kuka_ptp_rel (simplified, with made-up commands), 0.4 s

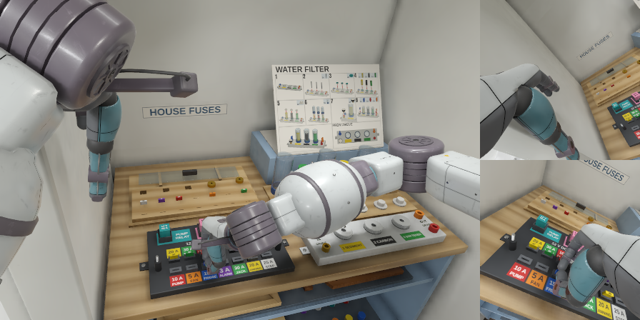R joints 102 17 -95 113 35 -92 112, 628 159 34, 6 15 -99, 98 -19 3, 0, tips 24 46 133, 28 66 135, 8 56 79. L joints 79 72 -14 134 68 -95 38, 573 359 410, 25 9 -96, -97 9 -24, 119, tips 22 14 152, 30 -130 154, 6 -130 154. Torso joints 453. Base. Camera 132 363 650, 75 -41 -52, -43 -90 7

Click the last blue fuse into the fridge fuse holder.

R: PTP_REL {A1 0.31, A2 0.08, A3 0.52, A4 0.37, A5 0.44, A6 -0.46, A7 -0.21}
R: GRIP(0.2)
R: SET_thumb({thumb_x -2.3, thumb_y -16.2, thumb_z 7.3})
R: SET_index({index_x -3.0, index_y 14.5, index_z 8.2})
L: PTP_REL {A1 0.09, A2 0.02, A3 0.05, A4 0.10, A5 0.07, A6 -0.09, A7 0.07}
